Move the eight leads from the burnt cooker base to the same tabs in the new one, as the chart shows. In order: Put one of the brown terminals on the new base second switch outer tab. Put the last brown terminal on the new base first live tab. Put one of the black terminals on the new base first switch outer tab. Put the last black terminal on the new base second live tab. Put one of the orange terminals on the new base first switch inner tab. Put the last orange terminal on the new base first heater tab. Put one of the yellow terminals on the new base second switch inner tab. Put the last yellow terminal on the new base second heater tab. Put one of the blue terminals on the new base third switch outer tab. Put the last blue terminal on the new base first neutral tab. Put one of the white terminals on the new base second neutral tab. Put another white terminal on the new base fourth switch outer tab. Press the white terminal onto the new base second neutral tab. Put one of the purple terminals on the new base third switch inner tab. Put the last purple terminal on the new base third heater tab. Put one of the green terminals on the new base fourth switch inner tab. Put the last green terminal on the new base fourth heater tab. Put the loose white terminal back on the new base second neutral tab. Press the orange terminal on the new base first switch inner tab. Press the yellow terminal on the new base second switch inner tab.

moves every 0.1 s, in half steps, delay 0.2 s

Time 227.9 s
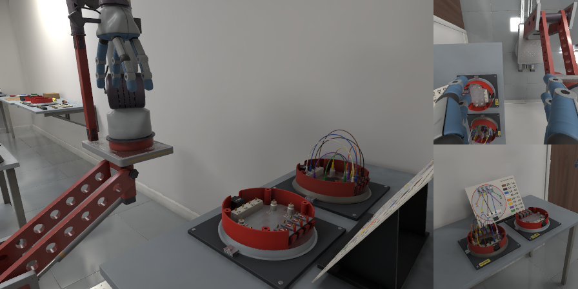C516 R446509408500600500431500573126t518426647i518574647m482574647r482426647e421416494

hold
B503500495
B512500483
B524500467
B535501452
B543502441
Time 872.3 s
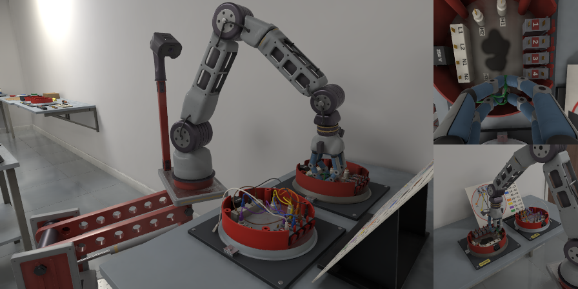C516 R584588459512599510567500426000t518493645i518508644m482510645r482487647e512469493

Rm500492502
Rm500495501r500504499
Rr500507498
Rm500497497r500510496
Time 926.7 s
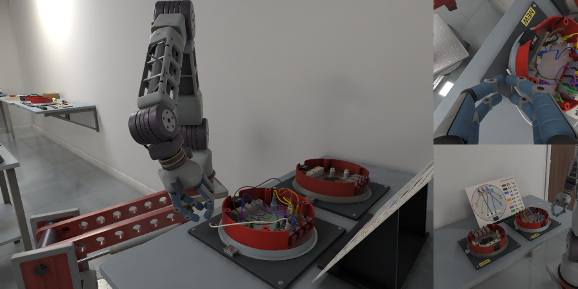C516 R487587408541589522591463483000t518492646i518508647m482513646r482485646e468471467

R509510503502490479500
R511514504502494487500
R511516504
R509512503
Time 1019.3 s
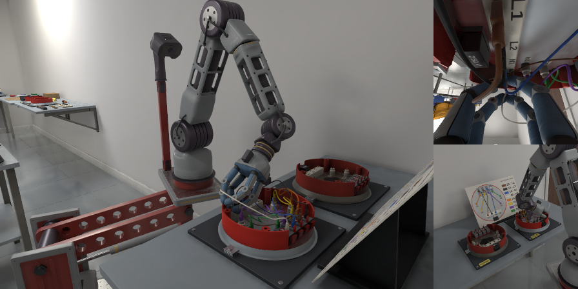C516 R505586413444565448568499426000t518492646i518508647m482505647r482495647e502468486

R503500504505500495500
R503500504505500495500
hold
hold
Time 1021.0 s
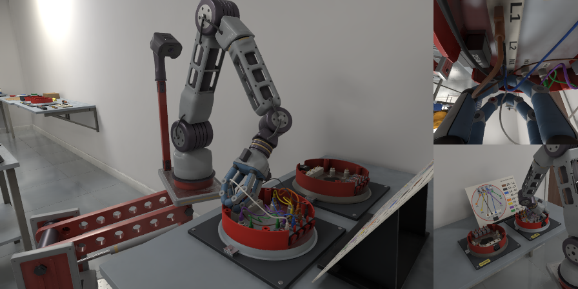C516 R505586414449571452568499426000t518493646i518508646m482504646r482495646e499466487

hold
hold
R500498500
R498496498
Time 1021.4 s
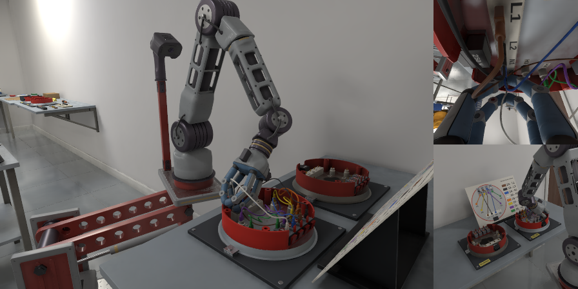C516 R505586414449571452568499426000t518493646i518508646m482504646r482496646e499466487

R498494498
R500490500
R500490502
R503492504
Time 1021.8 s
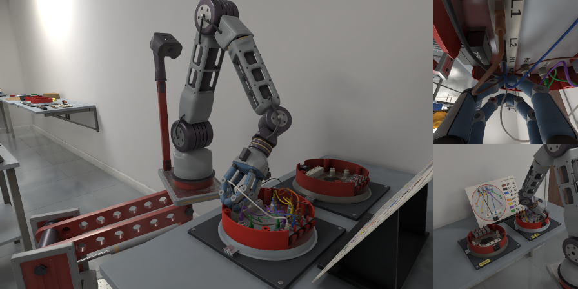C516 R505585413449571452568499426000t518493645i518508646m482504646r482496646e498466488

R505496505
R505500505498500500500
R505502505
R507502505
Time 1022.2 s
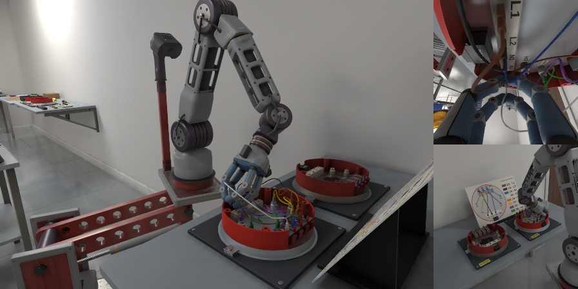C516 R506583414449571452568499426000t518493645i518508646m482504646r482496646e498466489

R505500503500500502500
hold
hold
R498500500
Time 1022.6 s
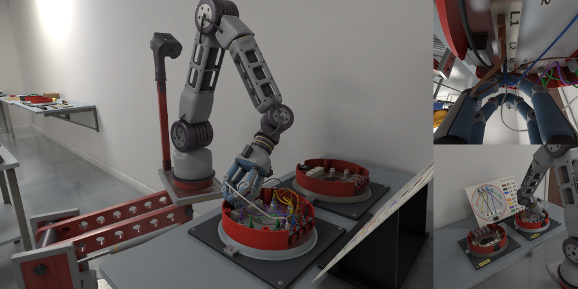C516 R506584415448570451568499426000t518493645i518508646m482504646r482496646e498466489

R496502499498500500500
hold
R498504498498500502500
R500504498
R502502500
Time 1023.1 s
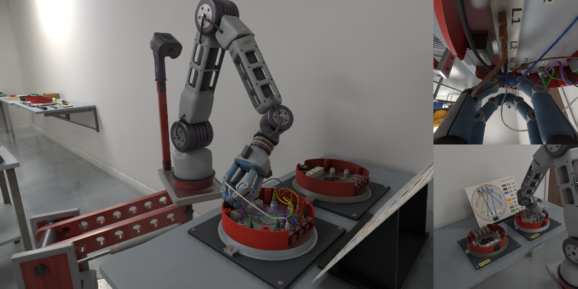C516 R506584415448570451568499426000t518493645i518508646m482504646r482496646e499466489

R502502502
R501502504
R501502504
R502502502
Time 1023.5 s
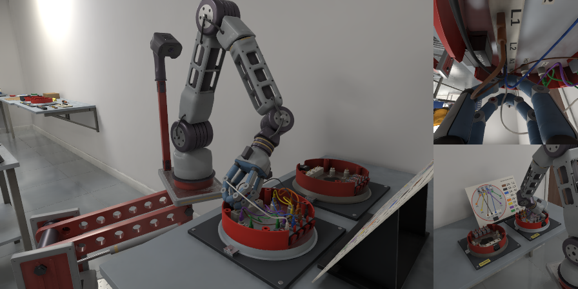C516 R506584415447569450568499426000t518494645i518508646m482504646r482496646e499466488

hold
hold
hold
R500502502
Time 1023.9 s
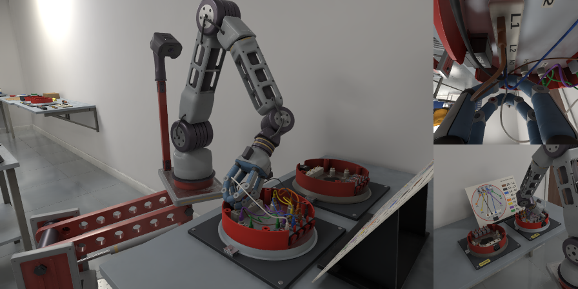C516 R506585415447569450568499426000t518494645i518508646m482504646r482496646e500466488

R500504502
R500506500
R500506500
R498506500
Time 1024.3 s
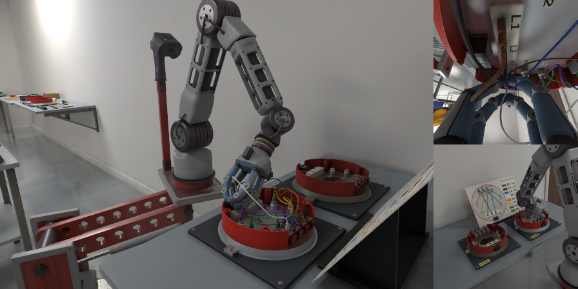C516 R507585415447569450568499426000t518494645i518508646m482504646r482496646e500466488

hold
hold
hold
R500510500t500536472i500450453m500451451r500549452
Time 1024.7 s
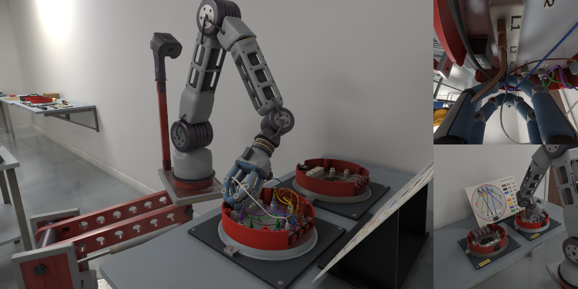C516 R506585415448569450568498426000t518494645i518508646m482504646r482496646e500466488

R500516498t500537470i500448449m500449447r500550448
R498520498m500449446r500551447
R498520498t501537470i500448448
hold
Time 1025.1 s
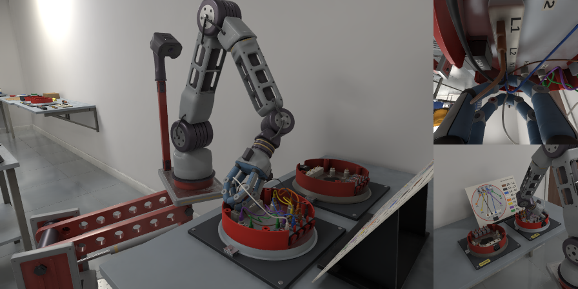C516 R506586415447569450568499426000t517494645i518508646m482504646r482496646e501467487

hold
R500506500t502535472i500448451m500450449r500550450
R500498502t502533476i500451456m500452454r500548455
R500498500t502532478i500452460m500454458r500546459
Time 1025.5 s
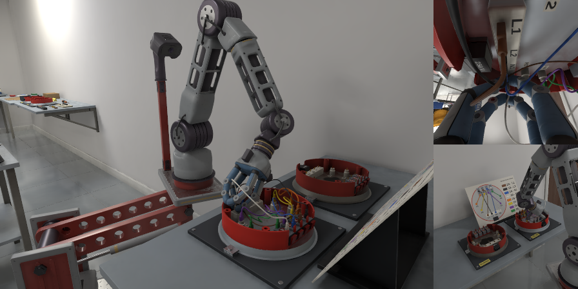C516 R506586415448569450568498426000t517495644i518509646m482504646r482496646e500467488

Rt501530479i500453461m500455460r500545461
Rt501530480i500454463m500456462r500544463
Rt501529480i500455464m500457463r500543464
Rt500513493i500472483m500457464
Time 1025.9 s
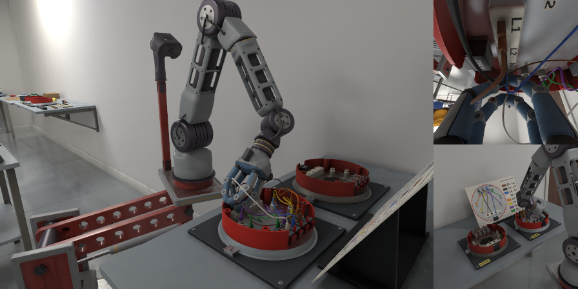C516 R506586415447569450568499426000t518494645i518509647m482504646r482496646e500467488

Rt500493500i500508499
Rt500490499
Rt500491499i500508499
Rt500496500i500509501
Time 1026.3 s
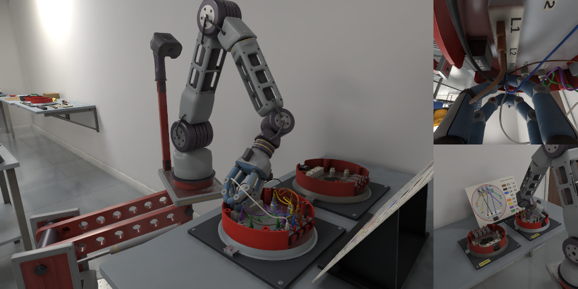C516 R506586415447569450568499426007t518489645i518512645m482504646r482496646e500467488

Rt500502501i500503501
Rt500503502i500500501
hold
hold
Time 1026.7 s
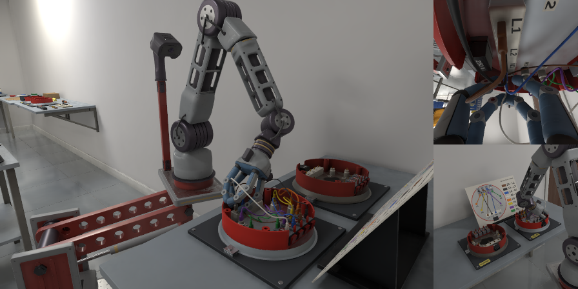C516 R506586415447569450568499426016t518486645i518518646m482504646r482496646e500467488

hold
hold
R500494500
R502490500
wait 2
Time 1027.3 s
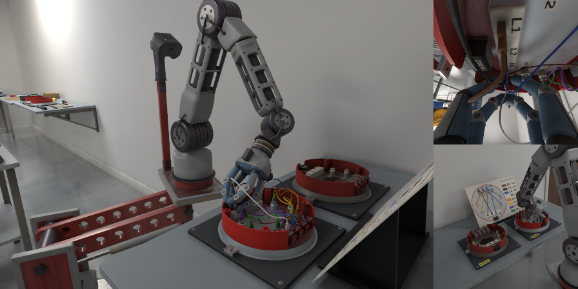C516 R506585415447569450568499426014t518487646i518517646m482504646r482496646e500466488

hold
Rt501505500i500491500
hold
hold
Rt500503500
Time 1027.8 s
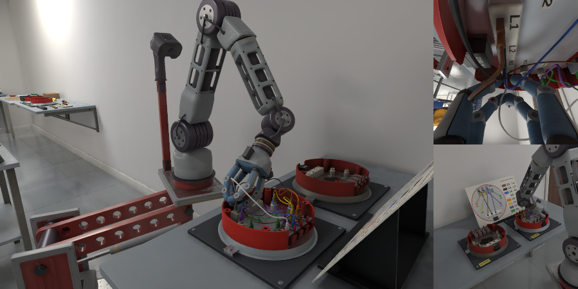C516 R507585415447569450568499426005t518490646i518511647m482504646r482496646e500466488

Rt500504500i500496499
Rt499505500i500494499
Rt499506499i500492498
Ri500491497
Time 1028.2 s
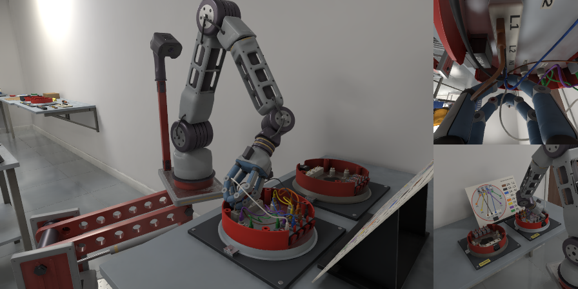C516 R507584415447569450568499426003t518491648i518510647m482504646r482496646e500466488

Rt500506497i500489496
Rt501506495i500488494
hold
hold
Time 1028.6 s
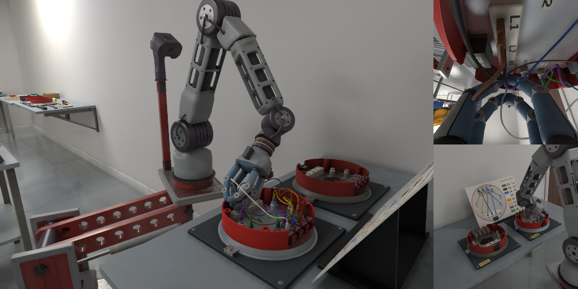C516 R507584415447569451568499426002t518492647i518509648m482504646r482496646e500466488

Rt500501500i500498499m500469480r500531480
Rt500517492i500475487m500476486r500524487
Rt500532479i500457466m500458465r500542466
Rt500541467i500448447m500449445r500551446
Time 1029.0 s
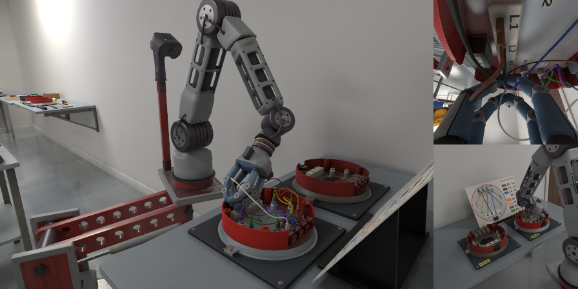C516 R507585415447569450568499426001t519491647i518508647m482505647r482495647e500466488

hold
Ri500449448m500449446
Rt500538469m500457464r500542464
Rm500495497r500504498
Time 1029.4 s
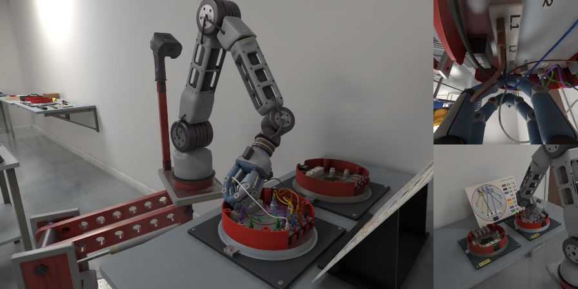C516 R507585415447569450568499426000t519493645i518508646m482504646r482496646e500466488

Rm500504500r500496500
Rr500497500
hold
Ri500448448
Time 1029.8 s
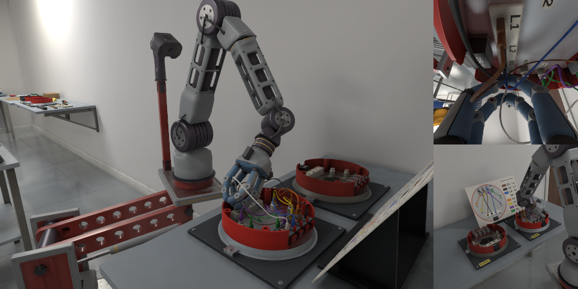C516 R507585415447569450568499426000t519493645i518508646m482507646r482492646e500466488

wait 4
R498508500
R498516500
R498520498
R498524498
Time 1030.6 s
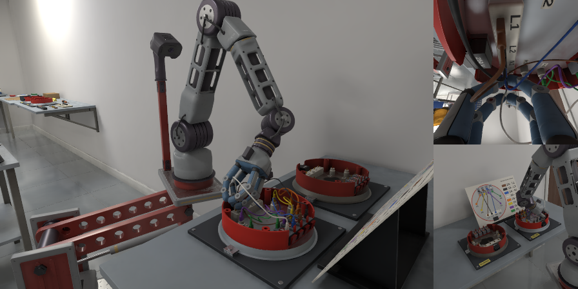C516 R506585415447569450568499426000t518494644i518508646m482508646r482492646e500467488

R498522498
hold
hold
R498506500
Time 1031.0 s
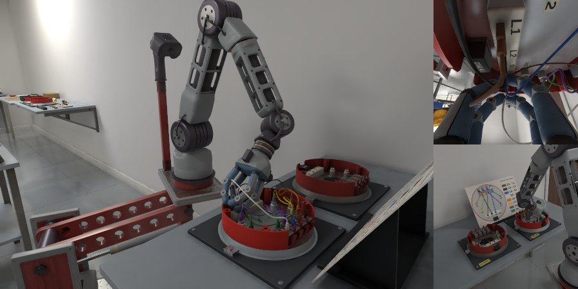C516 R506586415448569450568498427000t517494644i518508646m482508646r482492646e501467487

R500496502
R500496502
hold
hold
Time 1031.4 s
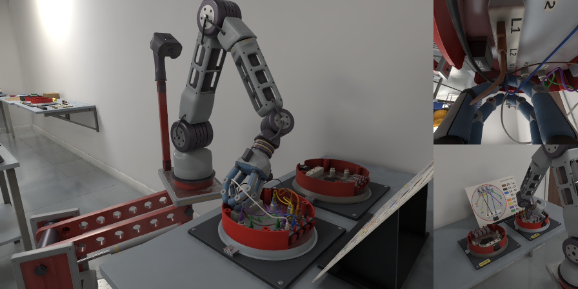C516 R506586415448569450568499426000t518494644i518508646m482508646r482492646e500467488

Rt500505496i500475485m500513501r500486500
Rt500491500i500511499m500513500
Rt500489499r500486500
Ri500511498r500490500
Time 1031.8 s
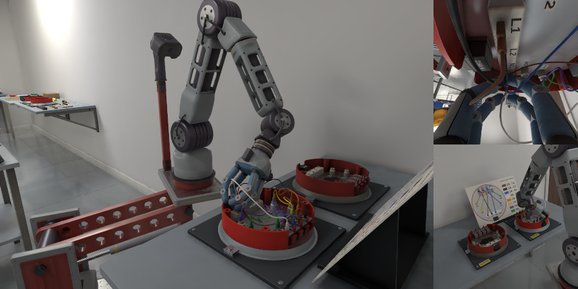C516 R507586415448569450568498426002t518490645i518508645m482516647r482484646e500467488

Rt500499500i500508500m500502500
Rt500503502i500500502
Rt500504502i500497502
Rt500502502i500496502
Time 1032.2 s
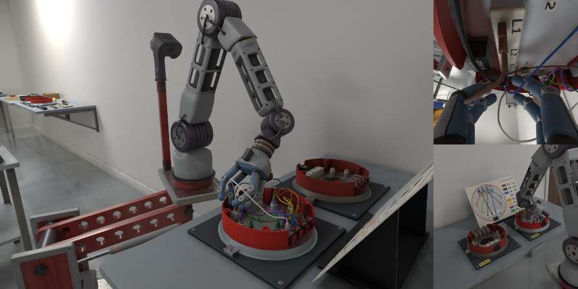C516 R506586415447569450568499426018t518485644i518519645m482521646r482474646e500467488

hold
hold
Ri500499500
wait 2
R502496502
R505492503
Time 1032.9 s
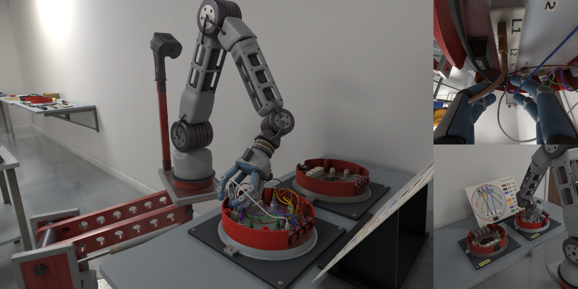C516 R506586415447569450568499426012t518487646i518515647m482521646r482474647e500467488

R507490505
R507488507
R507484507
R508480509
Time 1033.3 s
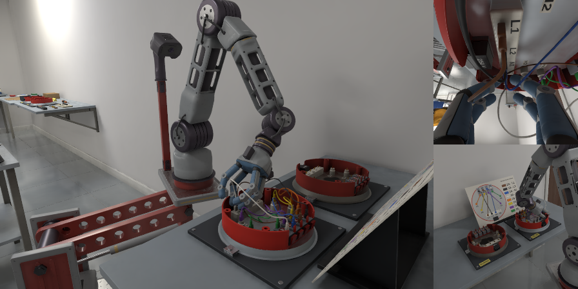C516 R508584416447569450568499426012t518487646i518515647m482521646r482474647e500466489

R510474510
R512466512
R515456514
R515454514
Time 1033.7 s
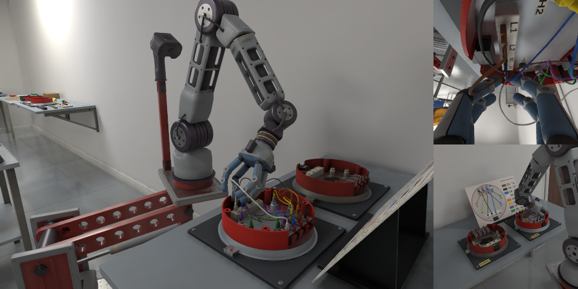C516 R509579418447569450568499426012t518487646i518515647m482521646r482474647e497464494

R510470508
hold
hold
R500500500
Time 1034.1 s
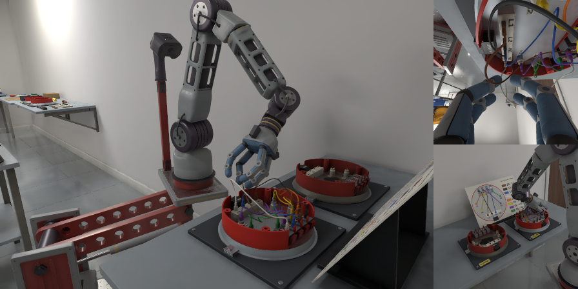C516 R512571421447569450568499426012t518487646i518515647m482521646r482474647e494463498

R500496500
R505484503
R509470507
R521454506502498498500
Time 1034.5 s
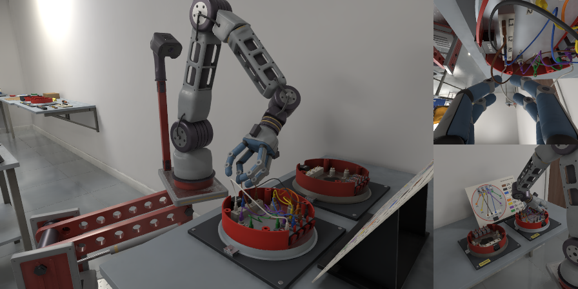C516 R512570421447569451568499426012t518487646i518515647m482521646r482474647e493462499

R533444504502496498500
R550446495502496498500
R568458484502496498500
R578474470502498500500
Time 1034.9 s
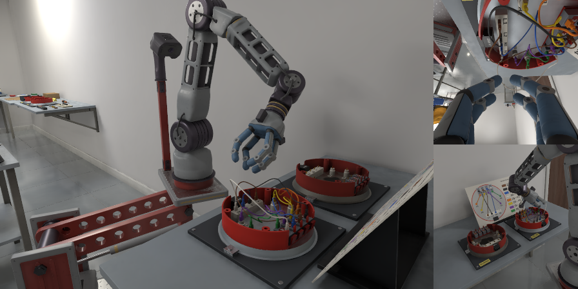C516 R520559421450571450569498428012t518487646i518515647m482521646r482474647e491461502

R583492461
R575510454
R563520454
R548522461
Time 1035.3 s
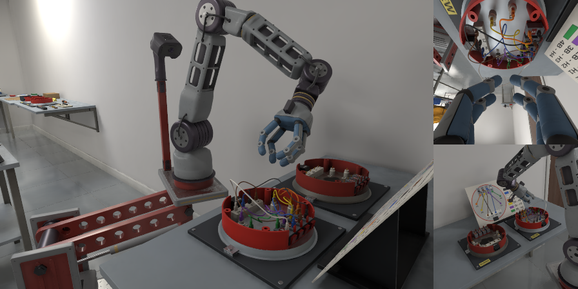C516 R537556414450571451570499428012t518487646i518515647m482521646r482474647e502465495

R533520470
R517512483
R505504493
hold
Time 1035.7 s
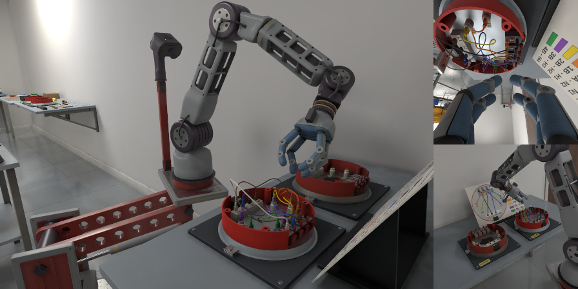C516 R545561407450571451570499428012t518487646i518515647m482521646r482474647e510470489

hold
Ri500498500m500491500r500510500
Rm500487500r500513501
Rr500513501
Rr500512500
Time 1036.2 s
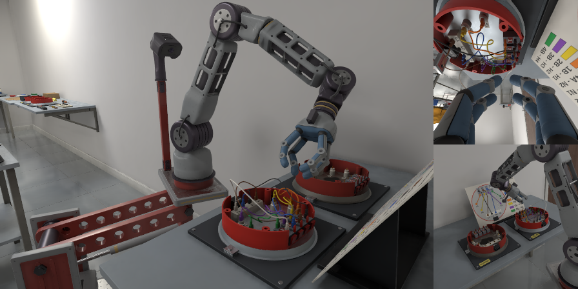C516 R545560407450571450570499429011t518487646i518514647m482515647r482480647e510470489

Rr500508499
hold
hold
hold
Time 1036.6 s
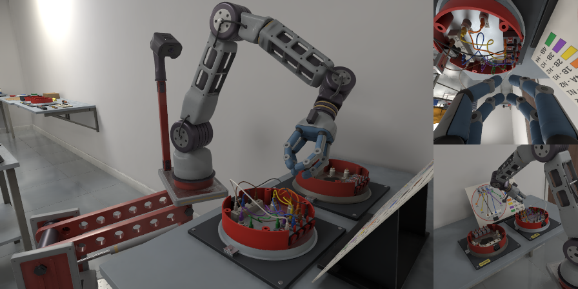C516 R545560407450571450570499429010t518487646i518513647m482508646r482492647e510470489

hold
R509526507497492494500
R518550511492486489500
R516560511
R507558505
R502554500
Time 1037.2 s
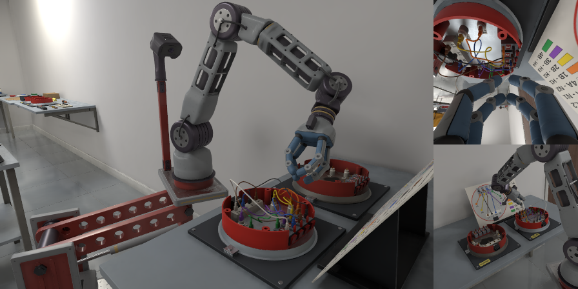C516 R547567409457571445574493433010t518487646i518513647m482508646r482492647e511470489

R498546498
R495536497
R493526493
R490516492
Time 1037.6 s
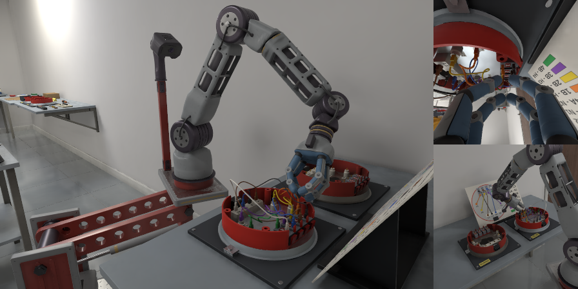C516 R547579409457571445574493433010t518487646i518513647m482508646r482492647e516473486

R490508492
R490502492
R493502493
R495500495
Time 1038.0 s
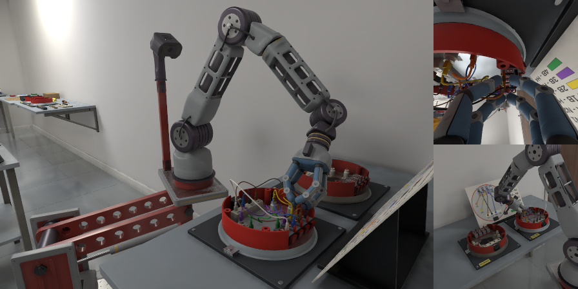C516 R545582407457571445574493433010t518487646i518513647m482508646r482492647e516474484

Ri500501500
Ri500502501
Ri500504501
Rt500505500i500500501
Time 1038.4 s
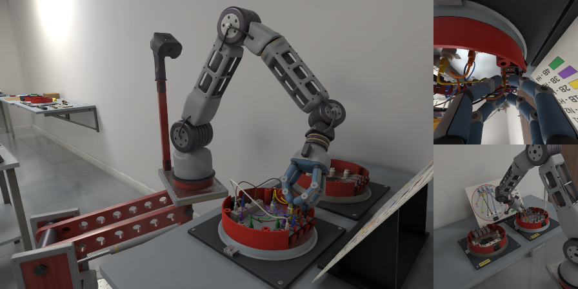C516 R545582406457572445574493433009t518487646i518512646m482508646r482492647e516474484

Ri500495501
Ri500491501
Rt500505500i500489500
Rt500506499i500492499
Rt500509499i500493497
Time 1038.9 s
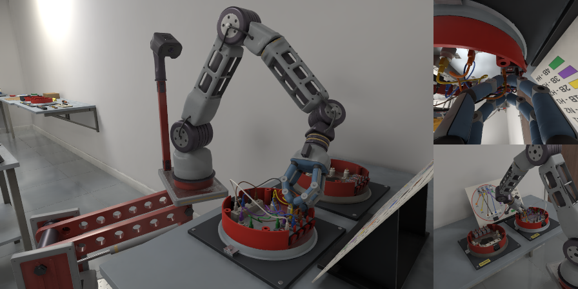C516 R545582406457571445574493433002t518490647i518508648m482508646r482492647e515474484

Rt500510497i500495495
R500502500t500511495i500499496
Rt500511493i500500496
Rt500510493i500497496
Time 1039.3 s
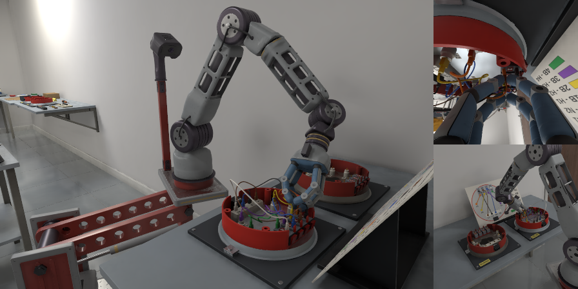C516 R544582406457572445574493433002t518492648i518510648m482508646r482492647e515474484

hold
hold
hold
Rt500497501i500502500m500499500r500502500
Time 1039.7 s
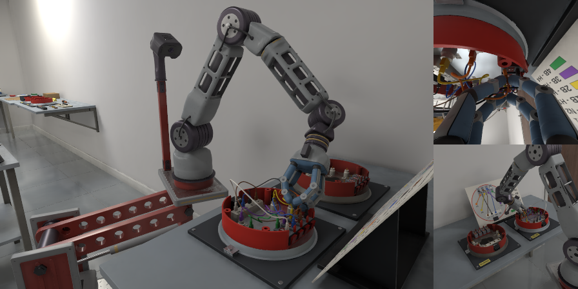C516 R544582406457571445574494433002t518494645i518512646m482508646r482492647e516474484

Ri500502501m500496500r500505500
hold
Rt500499501m500495500r500506500
Rm500494499r500507499
